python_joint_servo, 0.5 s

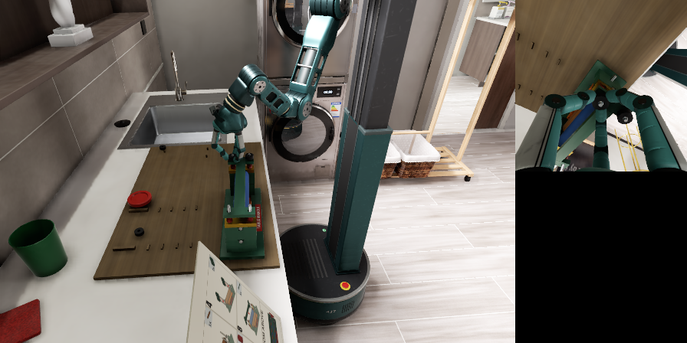R joints -45 22 109 -25 -98 -150, 422 276 176, 0 1 -100, -100 -6 0, 19, tips 0 -18 151, 15 9 152, -16 9 152. Torso joints 835. Base. Camera 410 1110 672, -6 -83 -56, -100 9 -2
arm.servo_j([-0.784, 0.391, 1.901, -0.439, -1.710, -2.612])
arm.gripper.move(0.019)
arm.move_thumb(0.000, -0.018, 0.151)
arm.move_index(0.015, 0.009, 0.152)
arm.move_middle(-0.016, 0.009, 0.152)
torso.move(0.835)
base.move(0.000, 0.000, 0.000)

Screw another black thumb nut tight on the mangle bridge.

arm.servo_j([-0.813, 0.421, 1.852, -0.570, -1.784, -2.437])
arm.gripper.move(0.004)
arm.move_thumb(0.000, 0.005, 0.138)
arm.move_index(-0.015, -0.009, 0.129)
arm.move_middle(0.015, -0.009, 0.129)
